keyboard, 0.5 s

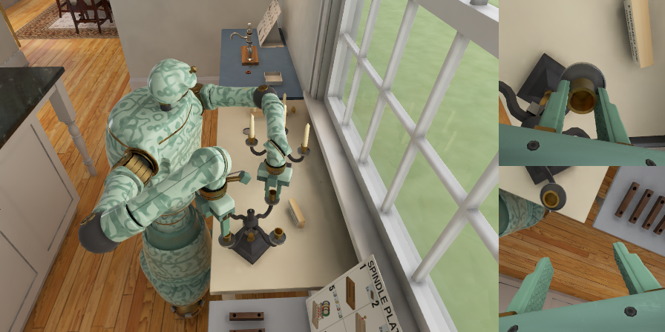R -86 685 525, 0 100 0, 62 0 -78, 69. L 85 847 774, -2 100 -3, 96 1 -28, 28. Base. Camera 1023, 0 68 74, 100 0 0

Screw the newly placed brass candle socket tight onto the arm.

L> k1 e60 l2 x28
